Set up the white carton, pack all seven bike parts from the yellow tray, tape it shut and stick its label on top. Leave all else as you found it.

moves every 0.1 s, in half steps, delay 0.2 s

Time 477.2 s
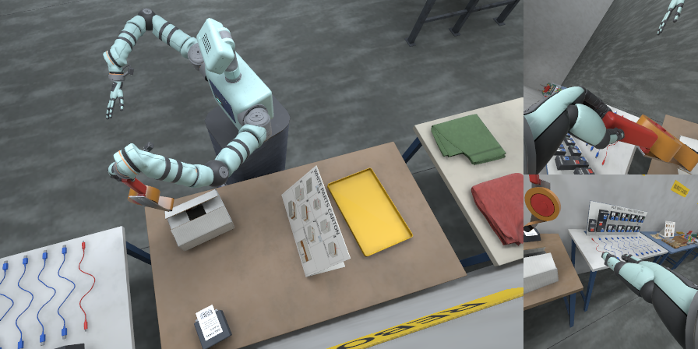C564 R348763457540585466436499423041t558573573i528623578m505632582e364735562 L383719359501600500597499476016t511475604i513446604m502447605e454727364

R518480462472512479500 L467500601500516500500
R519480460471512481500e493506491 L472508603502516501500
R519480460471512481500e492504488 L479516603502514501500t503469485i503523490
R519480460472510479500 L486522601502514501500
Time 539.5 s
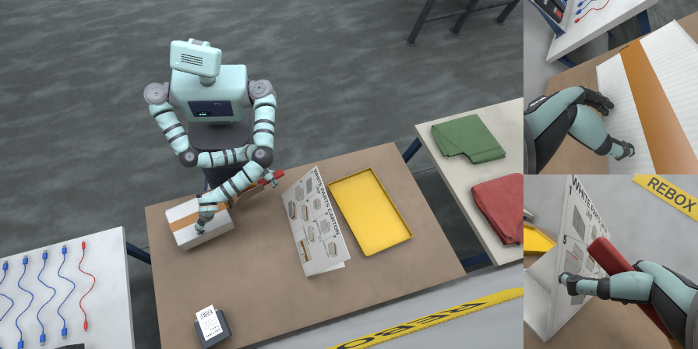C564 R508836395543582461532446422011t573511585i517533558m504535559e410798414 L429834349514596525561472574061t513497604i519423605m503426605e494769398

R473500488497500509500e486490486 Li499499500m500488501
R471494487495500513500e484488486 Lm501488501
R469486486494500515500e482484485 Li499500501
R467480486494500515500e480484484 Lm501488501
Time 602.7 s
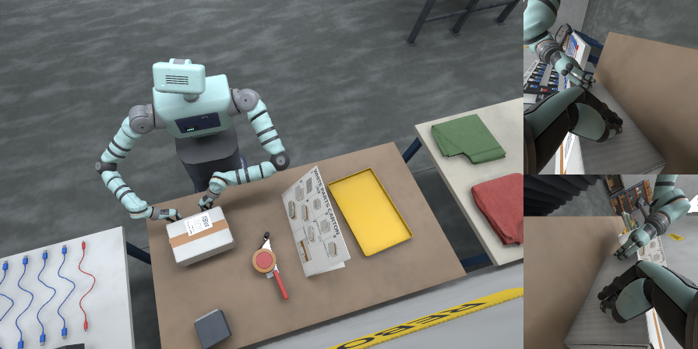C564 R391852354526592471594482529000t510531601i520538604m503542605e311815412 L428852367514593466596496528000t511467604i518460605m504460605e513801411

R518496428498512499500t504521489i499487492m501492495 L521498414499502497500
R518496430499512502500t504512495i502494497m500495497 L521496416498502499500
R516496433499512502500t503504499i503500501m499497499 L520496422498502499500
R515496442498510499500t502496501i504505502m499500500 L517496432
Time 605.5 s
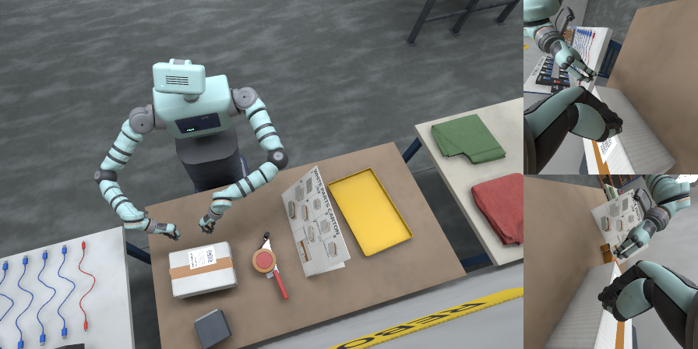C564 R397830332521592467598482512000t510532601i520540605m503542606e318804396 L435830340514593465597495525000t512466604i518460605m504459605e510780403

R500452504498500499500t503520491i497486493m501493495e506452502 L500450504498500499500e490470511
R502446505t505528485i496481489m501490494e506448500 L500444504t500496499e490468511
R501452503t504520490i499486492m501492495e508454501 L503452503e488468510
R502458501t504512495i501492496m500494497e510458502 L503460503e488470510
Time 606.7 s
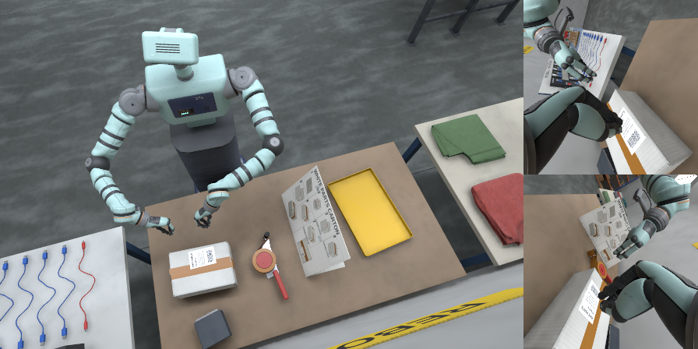C564 R397808333521592467598482513000t510532602i519539605m503541606e321780398 L435808340515593465597494525000t511466604i518460605m504459605e505764409

Rt504520489i499487492m501492495
R500492504t504511495i501494497m500495497 L503494503
R494478515509508503500t503503499i503500501m498497499 L522492498504488501500t500501499i501495501m500496500
R486462527521518508500t502495502i504505503m498500500 L544490491511474506500t500513501i501483503m499485502
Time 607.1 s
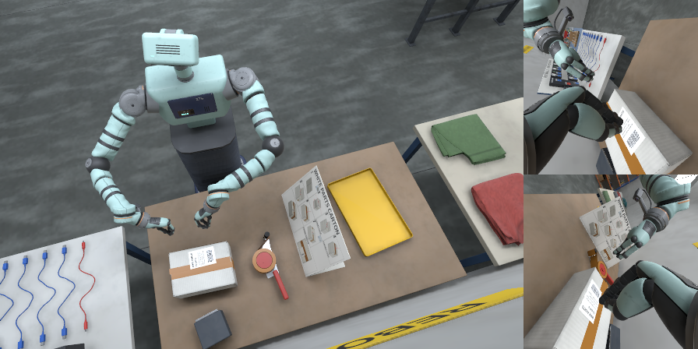C564 R397808332521592467598482512000t509537600i516535602m505542605e321780398 L435809340515593465597494525000t511466604i519460605m504459605e505764409

R482454532524522509500t502493502i504506502 L554490488512466507500t500523500i502475502m499477501
R482454532524524509500i502505502 L559490486512464507500t500522500i500474500m500483499
R482456532524524509500 L557488485512464507500t501514500m500486499
R482458532522526510500t501500500i501501501m500499500 L556488487513466505500i498491498
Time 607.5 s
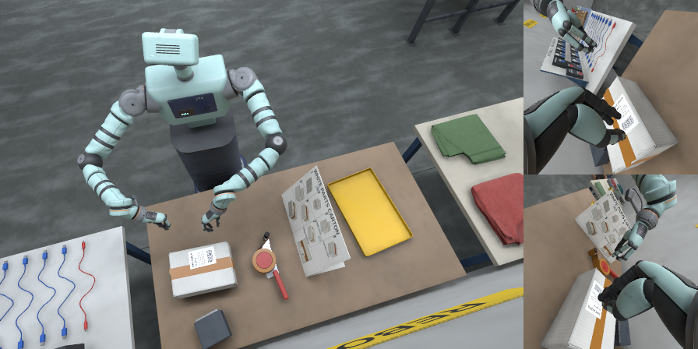C564 R392800339511597480599488494000t510532601i519538604m503542606e315771398 L446807337517596477588495547032t511484604i520440608m503440606e509762410

R481460529520528510500t503515494i498491496m500494497 L555488489513466505500t501502500i499497499
R481460529520528510500t505526487i497482490m501490494 L557488489511464506500
R483462530517530511500t504526486m501490494 L557490489510464508500t500499500
R481464527515532510500t503517491i498491495m501492495 L558490492510466508500t501499500i499501500
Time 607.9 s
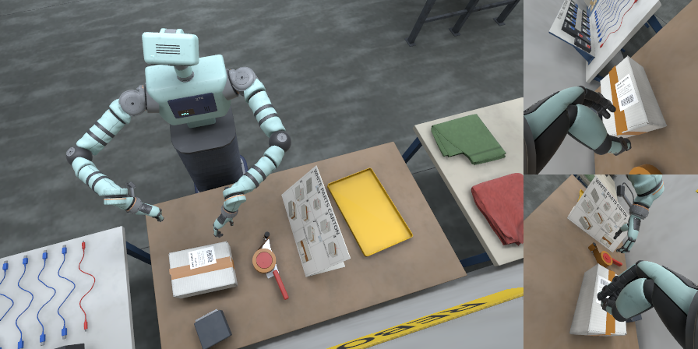C564 R388792345501600495596498472000t511538600i519535603m503540605e310760399 L458806334517598492573494568045t512490604i519431605m503433605e513759412

R481464527514532509500t502509496i501494497m501495497 L558488494510466508500
R481466527511532510500t501502498i503500500m499496498 L555488495508464507500
R482468525507532509500t502494501i505505502m497499499 L557488496509464505500
R483470523508534507500t501492502i505507503m499500500 L557488496511464506500
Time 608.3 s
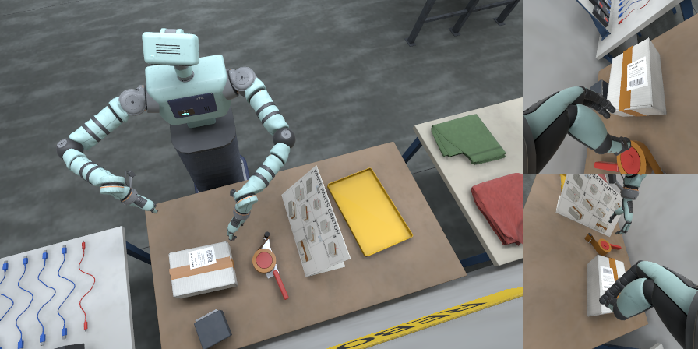C564 R383785351493600506586509449000t508538600i516535602m504542606e306750401 L471804333511599503552492585044t513489604i518432605m503433605e517756414

R481470523506534507500 L556486497510464508500
R482470521504534506500 L556486497508464507500
R482470521502536505500t502507498i499494498m500496498 L556486499505466508500
R484472520500534506500t504521491i497485493m501492495 L557486502505466508500
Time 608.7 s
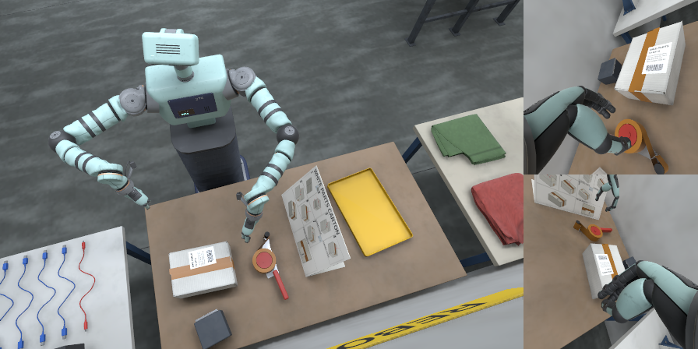C564 R378779356490599512569515429000t509531601i520541605m503542606e303742405 L483802332503599513527487595044t513489604i518432605m503433605e520754415

R491482514500522504500t506528485i496481489m501489493 L556486504505464508500
R497490508t504522488i498485491m501491494 L556486504508464507500
R499496502t504514493i501492496m500492496 L556488504508464507500
R499498502500500500500t503506497i502498499m499495497 L554486503505464508500
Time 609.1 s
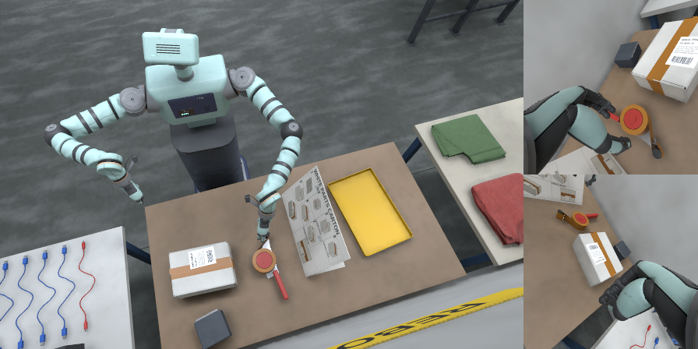C564 R376775359490598514555517419000t509538600i516533602m504542605e302737407 L495799332492598517501483599044t513489604i518432605m503433605e524751418

Rt502499500i503503501m500498499 L554486505505464508500
Rt501492502i503507502m501500500 L557486508505464508500
R501496503i501507503 L556486510504464508500e512484509
L555484512504464508500
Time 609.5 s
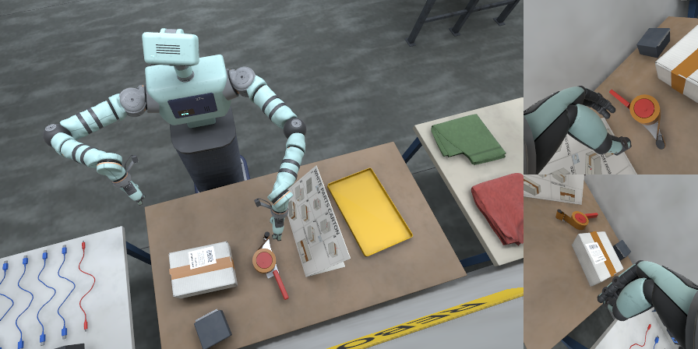C564 R376775359490598514555518419000t510536600i519536603m503542605e302737407 L507797333480596518475478594044t513489604i518432605m503433605e527749420

Rt501500501i499499500m500499500 L555484512504464508500
Rt503515495i497489495m501494497 L553486511504464508500
Rt505527487i497481490m501490494 L555484514504464508500
Rt505525487m501490494 L554484516504464508500
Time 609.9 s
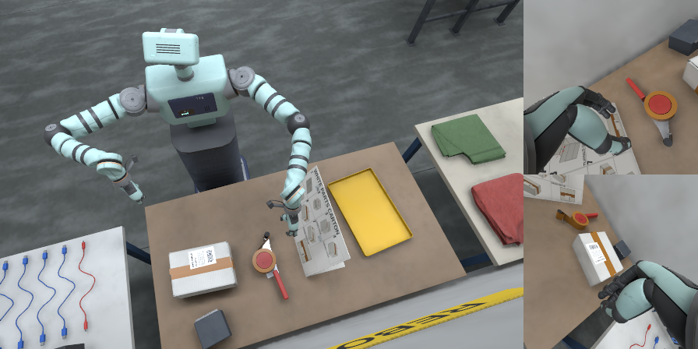C564 R376775359490598514555518419000t510534601i520538604m503541605e302737407 L520794335470594513451473583044t513489604i518432605m503433605e531746423

Rt503515493i498493496m500493496 L554484516504464508500
Rt502507497i501497499m498495498 L553486518504464508500
Rt502499500i503502501m499498499 L553486519502464507500
Rt501493502i503506502m500500501 L553484519502464507500
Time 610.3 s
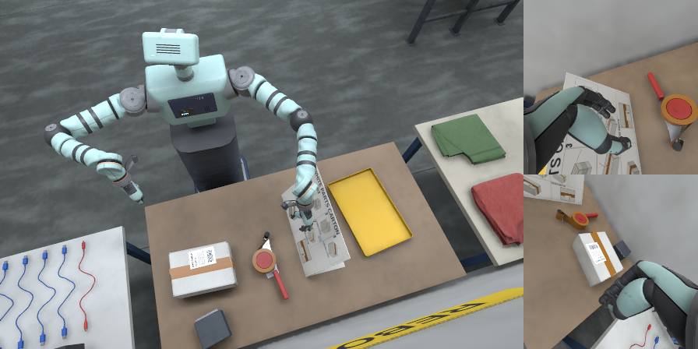C564 R376775359490598514555518419000t509538600i517535603m503541605e302737407 L531791338461592506432467566044t513489604i518432605m503433605e533744426

L554484522502464507500
L552484521502464507500
Rm500500499 L551484523502462507500
Rm500499499 L550484525502462507500
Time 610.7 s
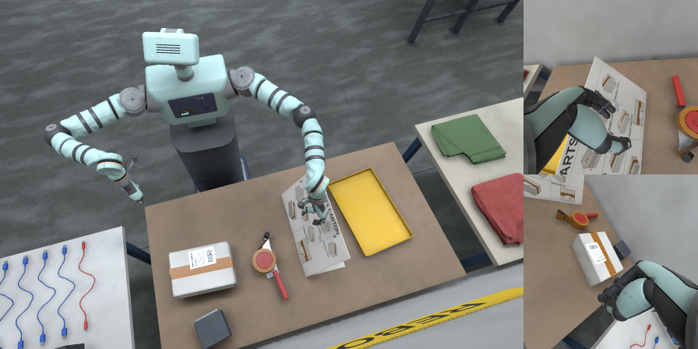C564 R376775359490598514555518419000t509533601i519537604m503542606e302737407 L543789342455589495419462544044t513489604i518432605m503433605e536742430

Rt501501500i501502501m500498499 L552484528502464507500
Rt503515494i500494497m501494496 L550484527502464507500
Rt504526486i499485492m501490494 L549484529502464505500
Rt504525486i497486492m501490494 L548484531500464504500
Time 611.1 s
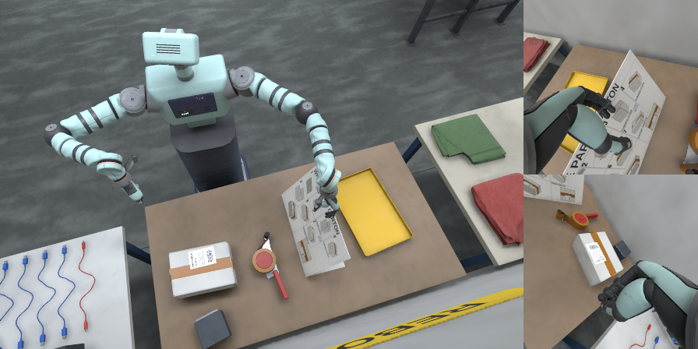C564 R376775359490598514555518419000t510534601i520537604m503541605e302737407 L555786347453587482412456518044t513489604i518432605m503433605e538740433

Rt503515493i499493497m500493496 L548486531500464506500
Rt502507496i502498499m500495497 L548488531500464506500
Rt502499500i504503502m500497499 L539502527500466504500
Rt502493502i504507503m500499500 L531522524500470504500
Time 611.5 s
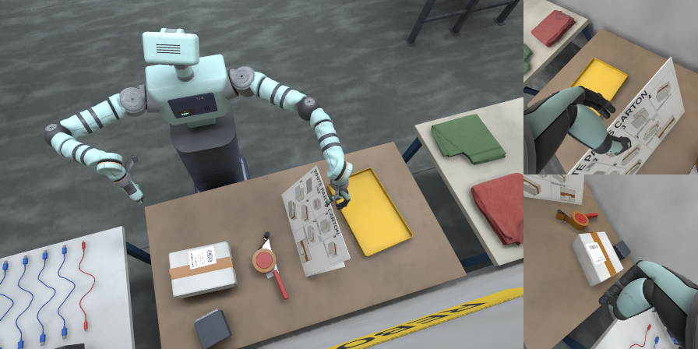C564 R376775359490598514555518419000t508538600i516534602m503542605e302737407 L566783353456584470413452493044t513489604i518432605m503433605e540738436

Ri502507503 L514556514501482503500e502520501
L494584504e500532500
Rt499500500i499500500m500499499 L489564500e499526497
Rt502514495i497490496m501495497
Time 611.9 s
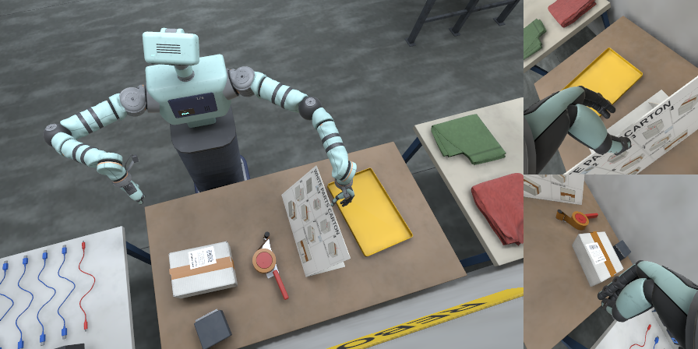C564 R376775359490598514555518419000t510532602i520540605m503541606e302737407 L569795355459584464415450480044t513489604i518432605m503433605e542743437

Rt504526487i496482490m501491494 L497500503
Rt504525486m501490494
Rt502515493i499493497m500493496
Rt502507497i501498499m498494497
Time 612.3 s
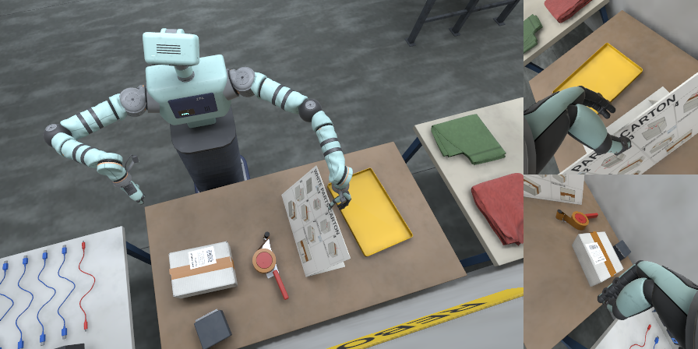C564 R376775359490598514555518419000t510538600i517533602m505542605e302737407 L569799355459584464415450481044t513489604i518432605m503433605e542744437

Rt502499500i503503501m499497499
R497498501t502493502i504507503m499499500 L497496501
Rt502493502
hold
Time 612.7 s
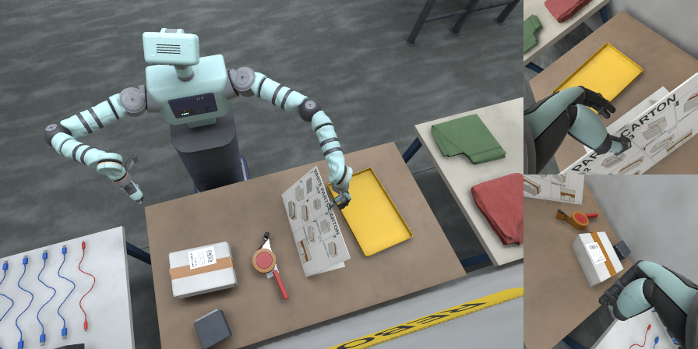C564 R376775359490598514555518419000t509536600i518535603m503542606e302737407 L569799355459584464415450481044t513489604i518432605m503432605e542744437

hold
Rt502508498i499494498m501497498
R499498502t504521491i498485493m501492495 L494504500
Rt505528485i497481489m501490493 L482524497500498500500
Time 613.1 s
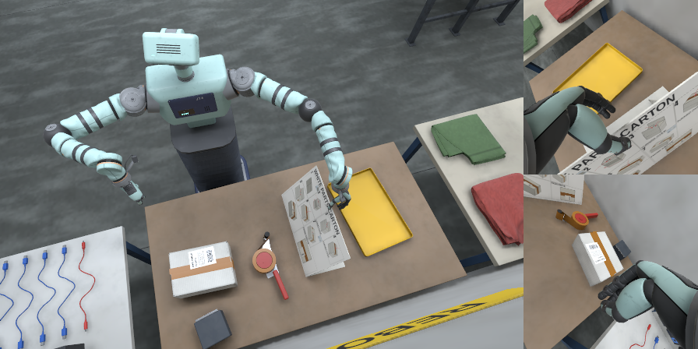C564 R376775359490598514555518419000t510532602i520539605m503541605e302737407 L569799355459584464415450481044t513489604i518432605m503432605e542744437

Rt504520489i499486492m502492495 L474538497500496500500
Rt504511495i501493497m501495498 L475536497
Rt502503498i502500500m500497498 L481526499
Rt502495501i504504502m501500500 L489510500
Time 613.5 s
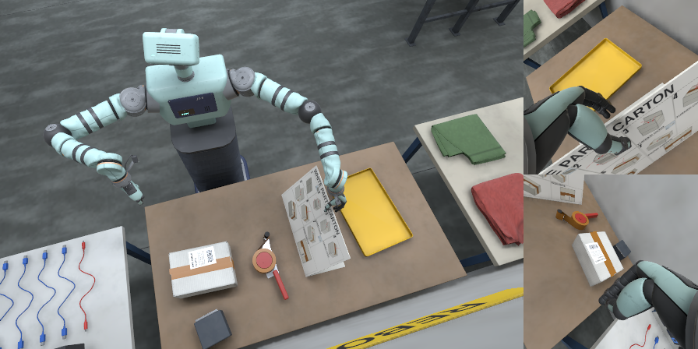C564 R376775358490598514555518419000t508538600i516535603m502541605e302737407 L564806354460584464416450479044t513489604i518432605m503432605e541746437

Rt502494502i504506503m501501501
hold
Rm501500500
Rt501501500i501500500m501498499 Lt500495500i500504500m500505500
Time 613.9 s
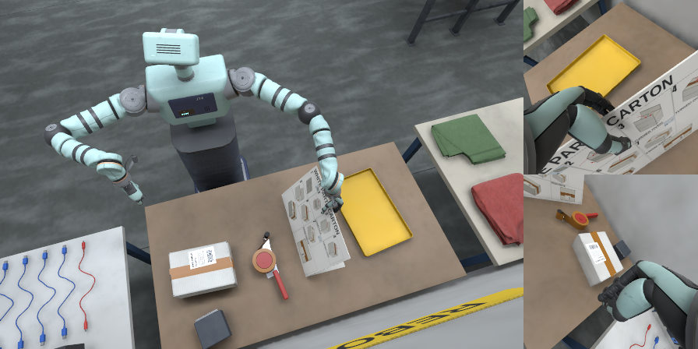C564 R376775359490598514555518419000t510533601i519538604m503542606e302737407 L563808354460584464416450479044t513489604i518432605m503433605e541747437

Rt502515494i499492496m501494496 L499498502i500505500
Rt505526487i498484491m501490494 Lt500495500i500505500m500505500
Rt504525486m501490494 Lt500496500i500505500m500505500
Rt503515493i499493497m500493496 Lt500496500i500505500m500505500
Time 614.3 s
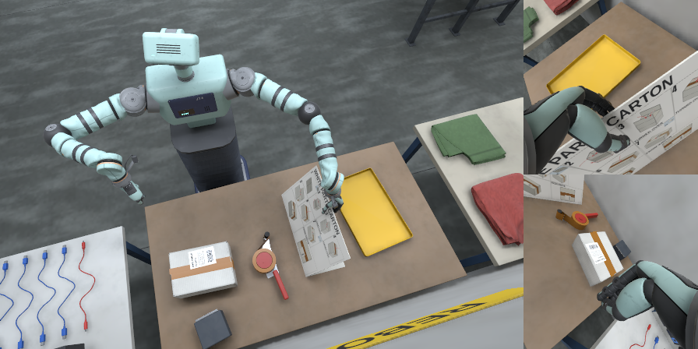C564 R376775359490598514555518419000t510537600i519534602m503541605e302737407 L563808353460584464416450479036t513485604i518437605m503437605e541747437

Rt502506497i502497499m500495498 Lt500496500i500506500m500505500
Rt502499500i504502501m501498499 Lt500496500i500506500m500505500
Rt502493502i504506503m502500501 Lt500496500i500506500m500505500
Lt499496500i500506500m500505500
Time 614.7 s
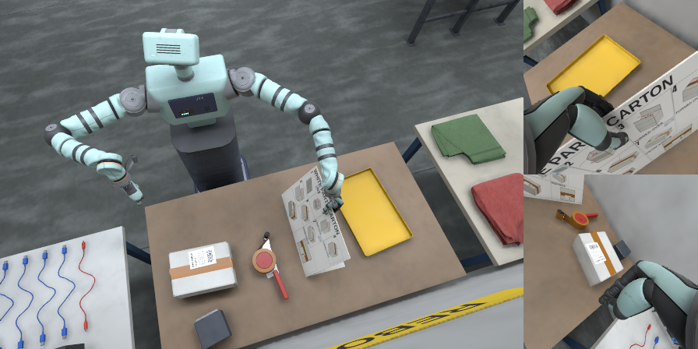C564 R376775359490598514555518419000t510537600i519534602m502541605e302737407 L563808354460584464416450479025t513481604i518443606m504443605e541747437

Rt500495501m501500500 Lt499496500i500506500m500505500
Lt500496500i500506500m500506500
Rt502508497i499496498m500496497 Lt500496500i500506500m500506500
Rt504521491i498487494m500492495 Lt500495500i500506500m500506500
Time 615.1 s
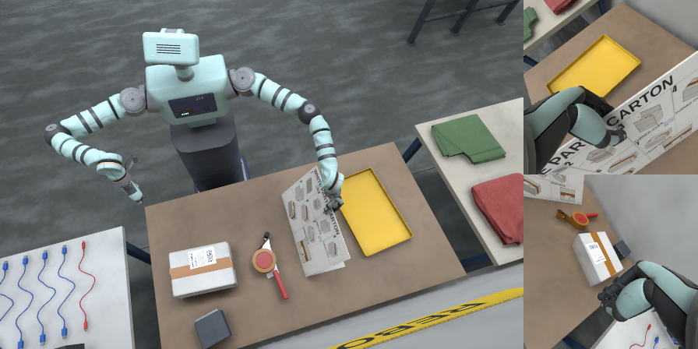C564 R376775359490598514555518419000t510532602i520539604m503541605e302737407 L563808353460584464416450479014t513476604i518450606m504449606e541747437

Rt505528485i497483490m501489493 Lt500495500i500506500m500506500
Rt504521490i499488494m502492496 Lt500495500i500505499m500505499
Rt504512494i502495497m502495497 Lt500495500i500501499m500504499
Rt502504498i503500500m501497499 Lt500495500
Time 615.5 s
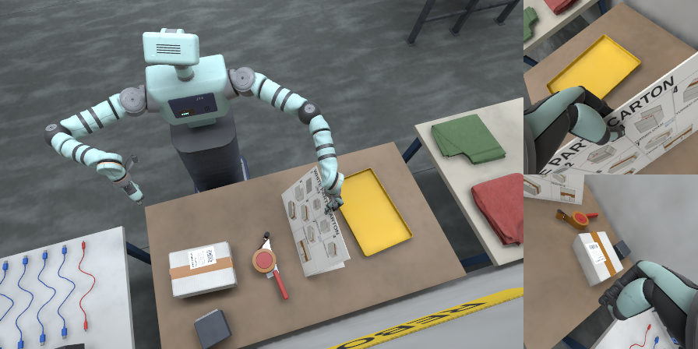C564 R376775359490598514555518419000t509537600i516533602m502540605e302737407 L563808354460584464416450479002t513471605i518456606m503456606e541747437

Rt502496501i504505502m501500500 Lt501490497i499508497m500504498
Rt502494501i505507503m501500500 Lt502478490i498517493m501508496
Rt501495501 Lt504468481i498524487m501513492
hold
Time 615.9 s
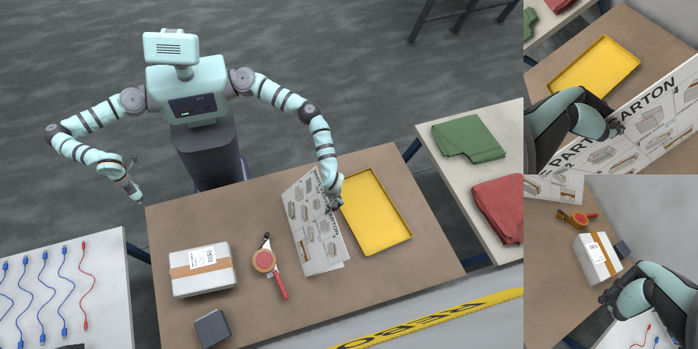C564 R376775359490598514555518419000t509534601i519535603m503541605e302737407 L563808354460584464416450479000t513468605i518458605m504457606e541747437

Rt501501500i501502500m500499499 Lt504468481i497524486m500513492
Rt502515495i498493497m500494497
Rt504526487i497485491m501490494
Rt504525487i497486492
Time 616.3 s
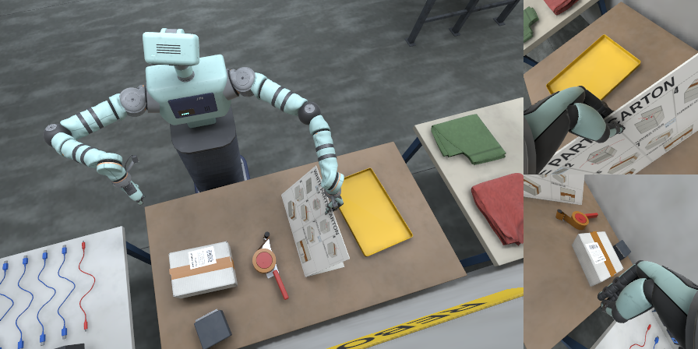C564 R376775359490598514555518419000t510534601i520536603m503540605e302737407 L563808353460584464416450479000t513467604i518458605m504458605e541747437

Rt503515493i499493496m501493496
Rt502507497i502498500m500495498
Rt502499500i503503501m501498499
Rt501493502i504507503m502500500
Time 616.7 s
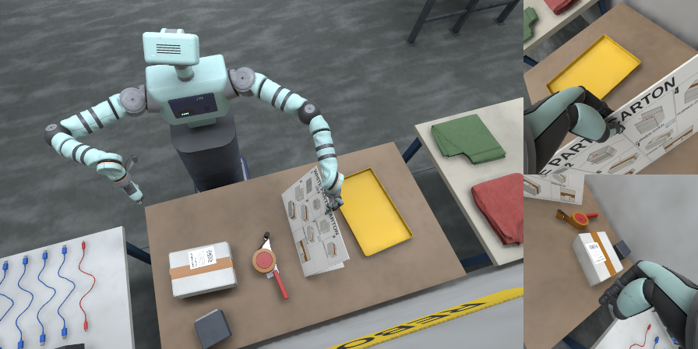C564 R376775359490598514555518419000t509538600i517534602m501541605e302737407 L563808353460584464416450479000t513468604i518459605m504458605e541747437

Rm501500500
L487490501500500496500
Ri500501500 L462476494504500484500
Rt501508497i498494497m501496498 L444466490505500476500
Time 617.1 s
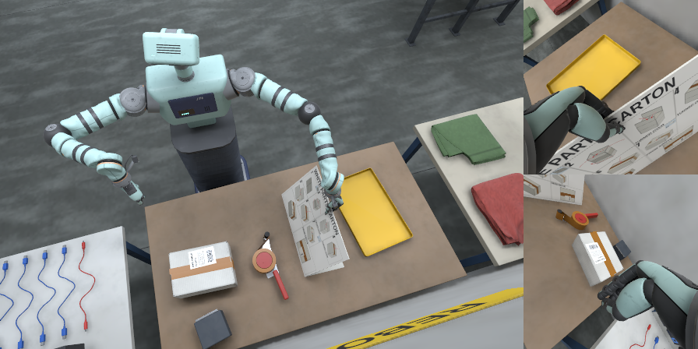C564 R376775359490598514555518419000t510533602i520540605m503542605e302737407 L562808353461584464415451479000t513468604i518459605m504458605e541747437

Rt503521490i497486493m501492495 L442468489505500476500
Rt505528485i496482490m501489494 L446468491506500479500
Rt504520490i498487493m501492495 L454462491504500482500
Rt503511495i501494497m501494497 L466452494503500486500
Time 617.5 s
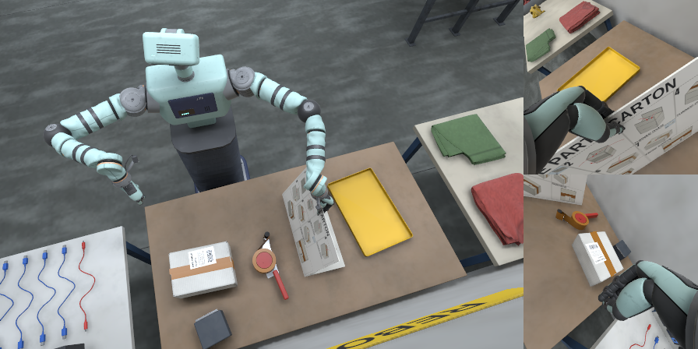C564 R376775358490598514555518419000t509537600i516535602m502541605e302737407 L551802351477591467408468477000t513468604i518459605m504458605e539741434

Rt502504498i502499500m499496498 L481436499
Rt501496501i504504502m498499499 L495438502
Rt502494502i504505502m501500500 L499464504
Ri502505502m501500500
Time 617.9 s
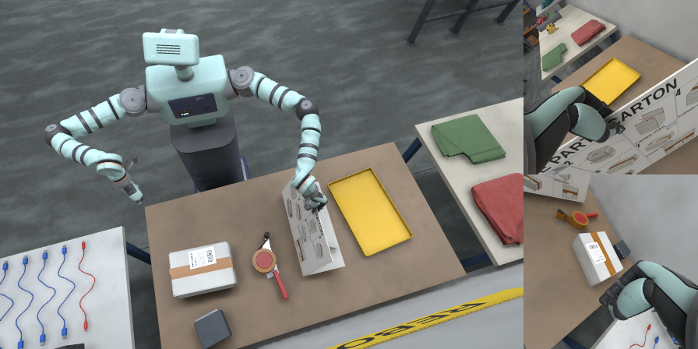C564 R376775358490598514555518419000t509537600i518536603m503542605e302737407 L547790349482593468406474477000t513468604i518459605m504458605e538736433

hold
Ri501503501m500499500
Rt501508497i499495498m500496498
Rt503521490i497486493m500492495 L500494504500502500500
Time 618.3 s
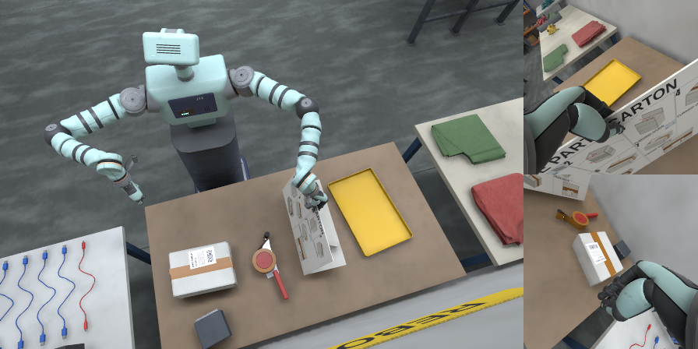C564 R376775358490598514555518419000t510532602i520540605m504542606e302737407 L547789349482593469406474477000t513468604i518459605m504458605e538735433

Rt505528484i496481489m501489493 L514494526500508500500
Rt504520490i498487493m501492495 L529496554500514500500
Rt503511495i501494497m502494497 L536498569500516500500t506468481i497523487
Rt502503498i502500500m501496498 L537500572502518501500
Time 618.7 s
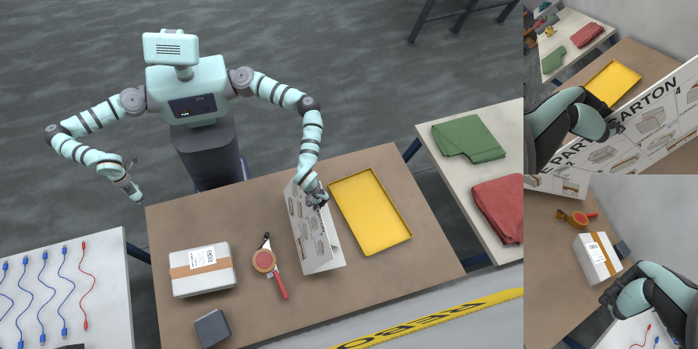C564 R376776358490598514555518419000t509538600i516533602m503541605e302737407 L550789355481593470405475482000t513468604i518459605m504458605e542735439

Rt501496501i504505502m499499500 L531498571502520501500
Rt502494502i504506503m499500500 L523498570500522500500
Rm499500500 L508498571500524500500
Rt500496501m501500500 L492496574502524501500
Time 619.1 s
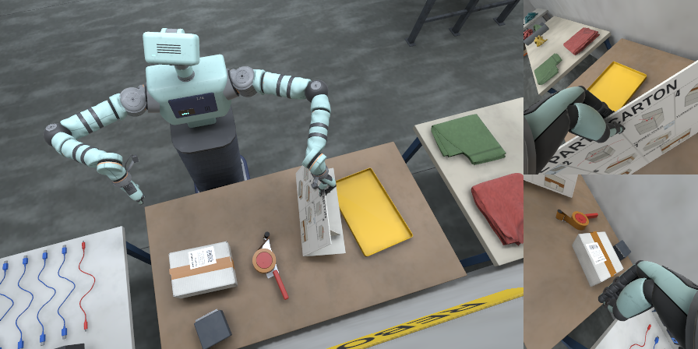C564 R376775359490598514555518419000t509535601i519538604m503542606e302737407 L557790371477593473403475497000t513468604i518459605m504458605e549733456

Rt501507497i499494497m501496498 L476496570501526503500
Rt503521491i498486493m501492495 L461496565501526503500
Rt505528485i497482490m501489494 L454496562502526501500
Rt504520489i499489493m502492495 L449494558500524500500
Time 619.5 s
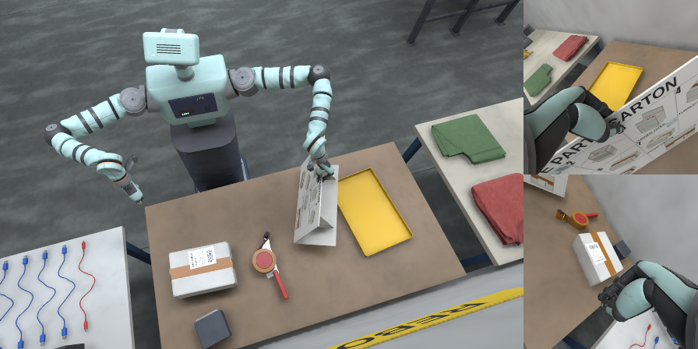C564 R376775359490598514555518419000t509536600i518535603m502540605e302737407 L552790386472593478405475516000t513468604i518459605m504458605e551729472

Rt503511495i501494497m502494497 L444494552499524502500
Rt502503498i502500500m500496498 L441496549501526503500
Rt502496502i504505503m500499500 L436496540502528501500
Rt502494502i504506503m501500500 L430496527502528501500
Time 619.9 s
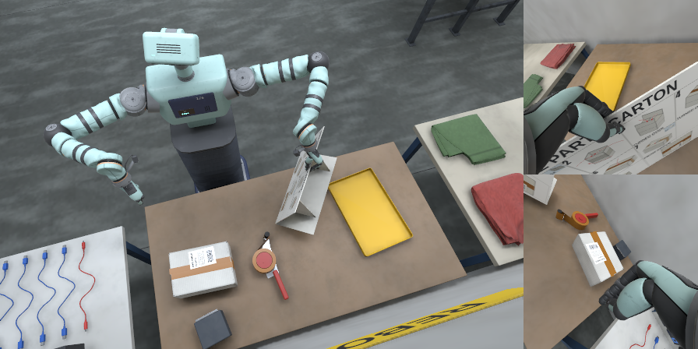C564 R376775359490598514555518419000t508537600i516534602m503542605e302737407 L540790398468593484409475534000t513468604i518459605m504458605e550725484

L427496513501528503500
R497498501 L425496500501528503500
Rt500501500i500499500m500499500 L425496489502526501500
Rt502514494i497490496m500494497 L425496483500526500500
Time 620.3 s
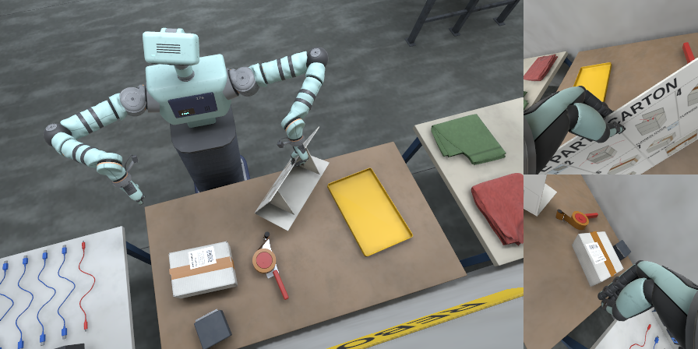C564 R376775359490598514555518419000t510532602i520539605m503542605e302737407 L524790401466594492419475553000t513468604i518459605m504458605e550725484

Rt504526487i497483491m501490494 L426494481499526502500e501506447
Rt504525486i498483490m501490493 L426494481499524502500e498506442
Rt504516492i501489494m501493496 L426494481499524502500
Rt503507497i502497499m501495498 L426496481499526502500
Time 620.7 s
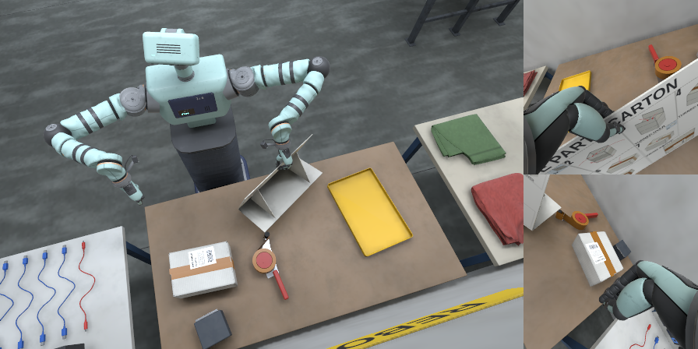C564 R376775358490598514555518419000t508538600i516533602m502541605e302737407 L508790397465594499431475567000t513468604i518459605m504458605e550727472

Rt502499500i503504502m501497499 L425496483500526500500
Rt501493502i503508503m502500500 L426496486500524500500
L426496487499520502500
L425496489499516502500
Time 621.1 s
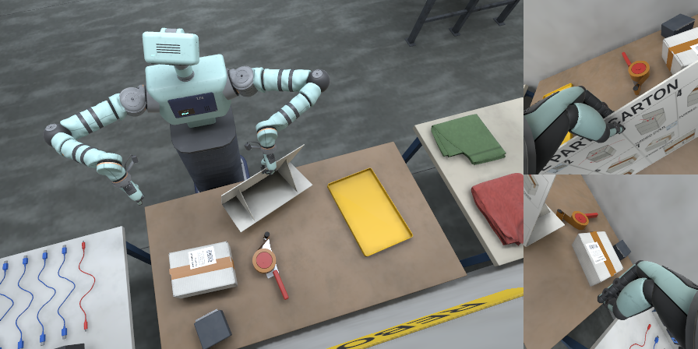C564 R376775358490598514555518419000t509536601i519535603m503542606e302737407 L491790392465594506445475580000t513468604i518459605m504458605e549730458

L424494491500514500500
Rt501498501m500499500 L424494491500514500500
Rt501502500i501502501m500498499 L426496494499514502500
Rt503515494i498492496m500494496 L425496496499514502500
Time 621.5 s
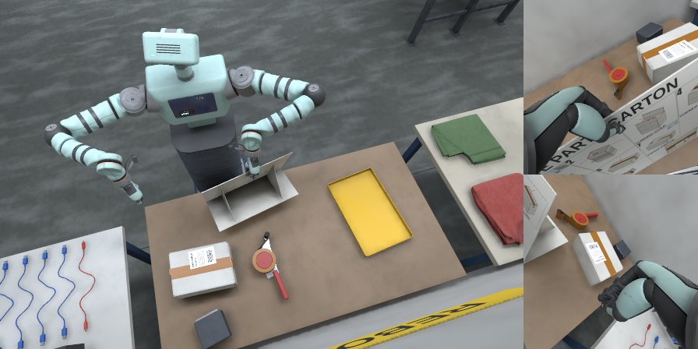C564 R376775358490598514555518419000t509532602i519537604m503542606e302737407 L474790389466594510455474585000t513468604i518459605m504458605e543732442

Rt504526486i498485491m501490493 L425496496500514500500
Rt504522488i499486492m501491495 L425496496500514500500
Rt503513494i502493497m501494497 L429494495499514502500
Rt503504498i503500500m499496498 L436496495499514502500
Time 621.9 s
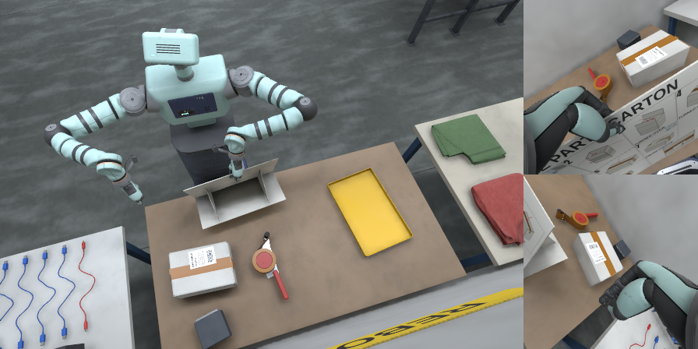C564 R375775358490598514555518419000t508538600i516533602m504542605e302737407 L457790388468594514464474590000t513468604i518459605m504458605e533733428

Rt502495501i504505502m498498499 L458496499
Rt502493502i504506503m500499500
hold
hold
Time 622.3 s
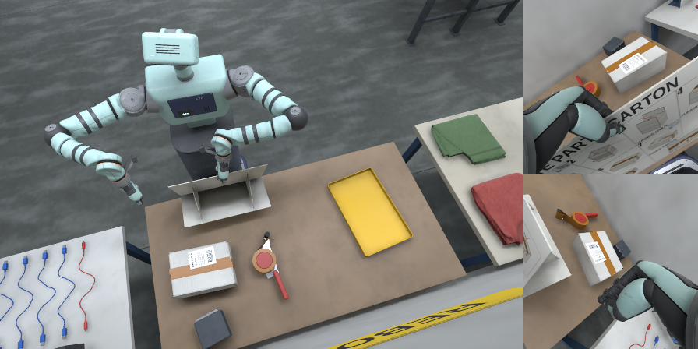C564 R375776358490598514555518419000t509535600i518534603m503542605e302737407 L448790387468593516470474592000t513468604i518459605m504458605e527734421

Rt502501500i501500500m500499499
Rt503515494i497490495m500494496
Rt505527487i497482491m501490494
Rt505526486i497483490 L501496503
